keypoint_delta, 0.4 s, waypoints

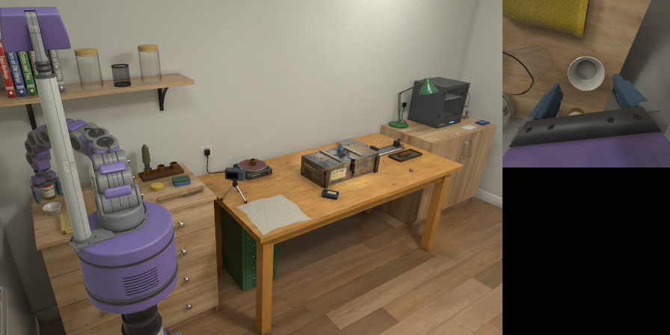R -980 890 1557, 0 100 0, -60 0 -80, 94. Base. Camera 1089, 0 43 91, 100 0 0

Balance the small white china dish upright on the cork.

R501560500499501499499500499 B500500500
